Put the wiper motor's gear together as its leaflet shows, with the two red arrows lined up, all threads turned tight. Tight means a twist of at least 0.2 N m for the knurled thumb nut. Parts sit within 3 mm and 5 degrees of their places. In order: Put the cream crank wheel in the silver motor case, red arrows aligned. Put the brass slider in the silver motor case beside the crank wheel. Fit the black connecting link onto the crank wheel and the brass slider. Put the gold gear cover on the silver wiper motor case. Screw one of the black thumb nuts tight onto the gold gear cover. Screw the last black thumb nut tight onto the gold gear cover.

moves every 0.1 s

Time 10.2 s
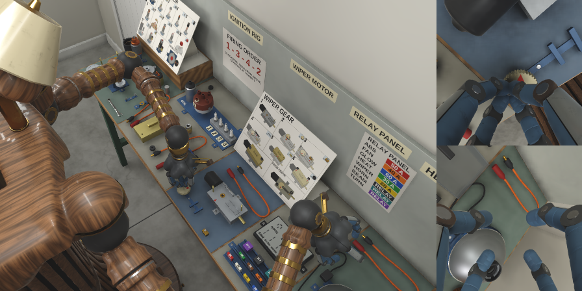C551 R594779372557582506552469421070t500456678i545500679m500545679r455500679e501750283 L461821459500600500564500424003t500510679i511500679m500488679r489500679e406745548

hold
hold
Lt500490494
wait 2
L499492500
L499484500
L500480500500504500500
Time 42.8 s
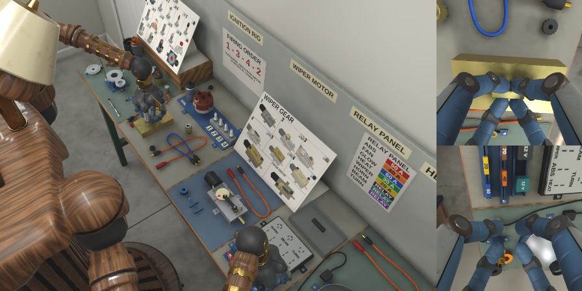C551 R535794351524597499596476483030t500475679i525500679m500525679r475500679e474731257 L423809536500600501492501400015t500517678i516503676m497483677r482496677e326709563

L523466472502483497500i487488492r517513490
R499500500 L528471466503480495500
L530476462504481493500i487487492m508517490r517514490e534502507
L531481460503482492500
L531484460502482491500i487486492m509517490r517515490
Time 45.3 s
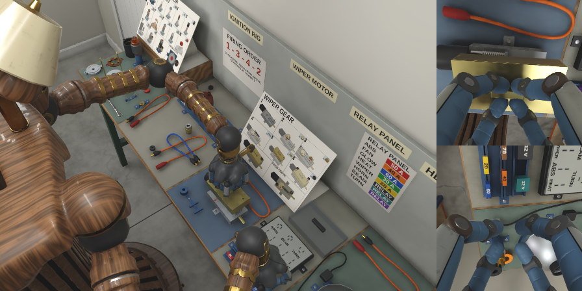C551 R535794351524597499596476483030t500475679i525500679m500525679r475500679e475731257 L505800439501600500600499491015t500517677i516503676m498483677r483496676e440734523

hold
hold
L499500499500500500500
L499506498501501501500
L499511498501502502500t499486491m513517489r516515490
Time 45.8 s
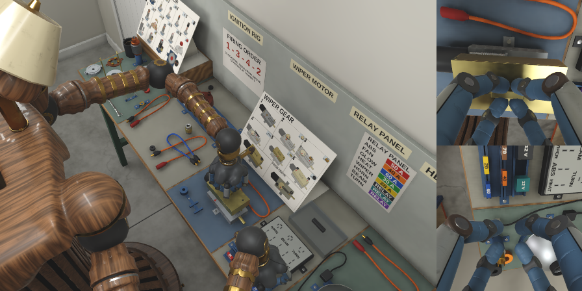C551 R535794351524597499596476483030t500475679i525500679m500525679r475500679e474731257 L505803439500600500599500490015t500517677i516503676m498483677r483496676e441734522

L498512498501501502500t499485491
L498511499t499485491
L498509500t499485491
L498507502t499485491
L498507502t499485491
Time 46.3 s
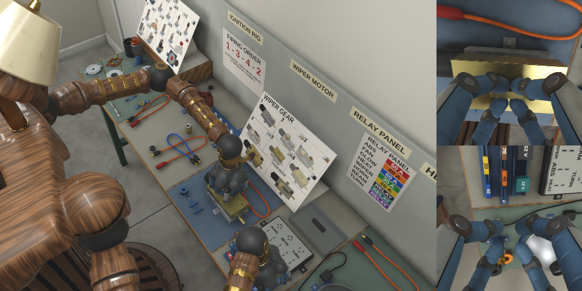C551 R535794351524597499596476483030t500475679i525500679m500525679r475500679e474731257 L505809439499600501599501490015t500517677i516503676m498482677r483496676e441737521

L498508501t499485491
L498509501t499485491
L498509500t499485491
L498505500t499485491
Lt499485491
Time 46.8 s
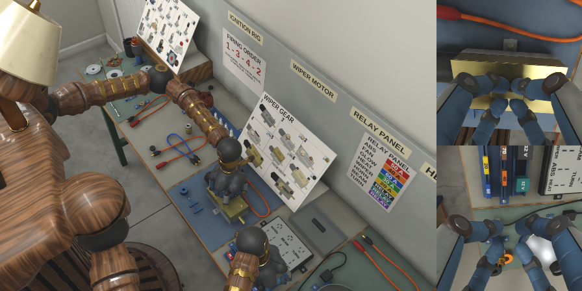C551 R535794351524597499596476483030t500475679i525500679m500525679r475500679e474731257 L504814439499600501599501490015t500517677i516503676m498482677r483496676e440739520

Lt499485491
Lt499485491
Lt499489493i489495494m505514492r513506492
Lt500496498i496496498m504505498r504504498
L499499500t500501500i501500500m500499500r499500500
Lt500501500i502499500m501499500r499501500
L499499500500501500500t500502500i502499500m501498500r498501500
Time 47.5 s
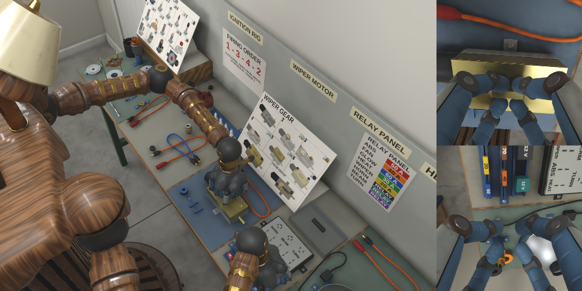C551 R535794351524597499596476483030t500475679i525500679m500525679r475500679e474731257 L505813439499600501599501489019t500519678i518504676m497481677r481495677e440739521

Li502499500
hold
Li501499500r499502500
Lt500502499i502499500m501498499r498502499
Lt500504499i503500500m501497499r497502499
Lt500503500i502500500r497501500
Lm500499500
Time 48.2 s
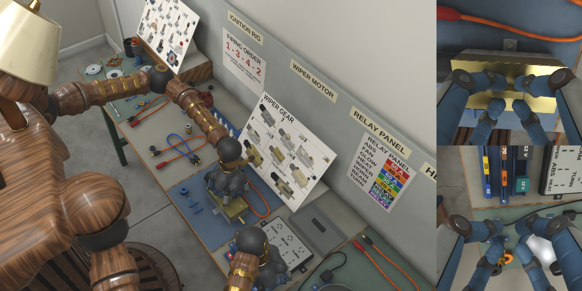C551 R535794351524597499596476483030t500475679i525500679m500525679r475500679e474731257 L505813439499600501599501489027t500523677i521503676m498477676r476497676e440739520

Lt500501501i502499501m500499501r499500501
Lt500502501i503498502m501498502r499502502
Lt500502501i504498502m501497502r498502502
Lt500502501i503498501m501498501r498502501
Li502499501
L498498500m501499500
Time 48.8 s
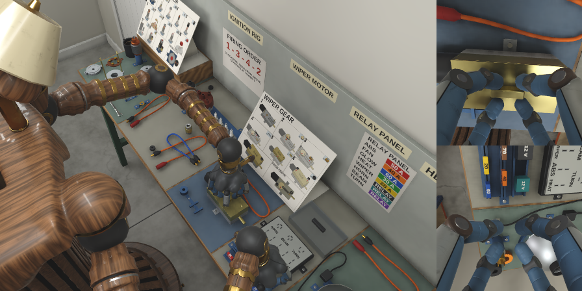C551 R535794351524597499596476483030t500475679i525500679m500525679r475500679e474731257 L505813439499600501599501489032t500526678i525501678m499474679r474499678e440739520

L498490500i501500500
L496482502500502499500t500502500i502500500m501498500r498501500
L486477511500510496500
L475477520500518493500e476490531
L467482528501522486500e461495541
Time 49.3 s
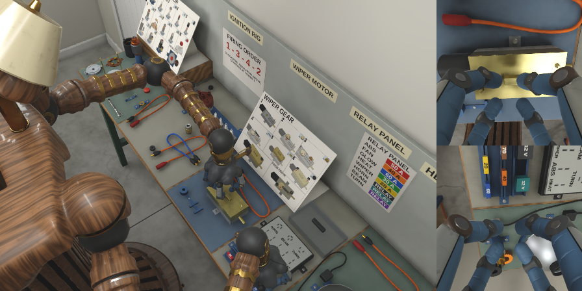C551 R536794351524597499596476483030t500475679i525500679m500525679r475500679e474731257 L501806442503600501598497478036t500528679i527501679m500472678r472500678e435735529

L462488531503522480500e450488548
L458492533505521480500e446482546
L456495533507520483500e444482541
L457497533508520492500e450480532
L458498534509519502500
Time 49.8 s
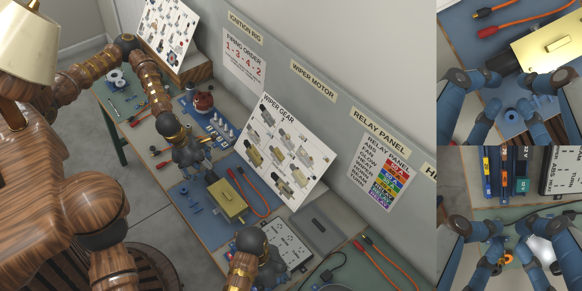C551 R535794351524597499596476483030t500475679i525500679m500525679r475500679e474731257 L478800462537593502572473436036t500528679i528501679m500472679r472500678e405726553

L459500535509518510500
L460501535507518514500
L460502535505518515500
L460503536503518515500
L460505536502519515500
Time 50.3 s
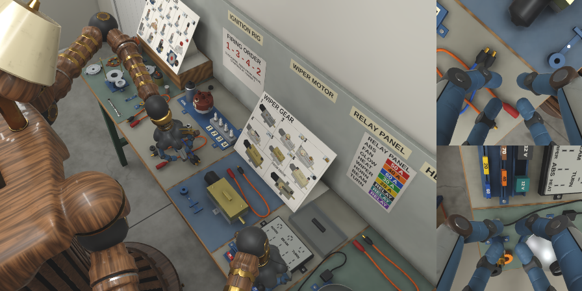C551 R535794351524597499596476483030t500475679i525500679m500525679r475500679e474731257 L458801480520598504551493414036t500528679i528501679m500472679r472500678e385709562

L460506536500519514500
L460508535499519511500
L460511535499520508500
L460514535499521505500
L461517534500522503500
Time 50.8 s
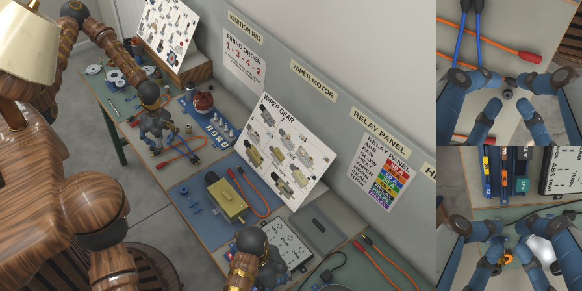C551 R535794351524597499596476483030t500475679i525500679m500525679r475500679e474731257 L433807501501600500511500401036t500528679i528501679m500472679r472500678e359700566

L466523529500521501500
L473528523500518500500
L483526514501512500500e484513500
L493521505
L498512500
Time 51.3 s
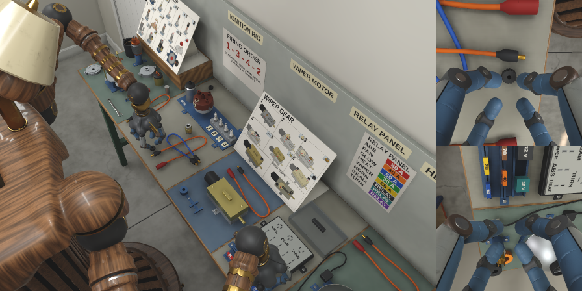C551 R535794352524597499596476483030t500475679i525500679m500525679r475500679e474732257 L421820512500600500483500401036t500528679i528501679m500472679r472500678e345704566

hold
L499500500
hold
hold
L500504499
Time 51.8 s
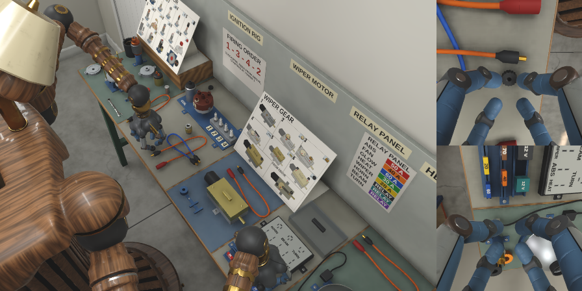C551 R535794351524597499596476483030t500475679i525500679m500525679r475500679e474732257 L421822512500600501483501401036t500528679i528501679m500472679r472500678e345705566

L500509499499500500500
L500511499
L500511500
L499510500
L498508500
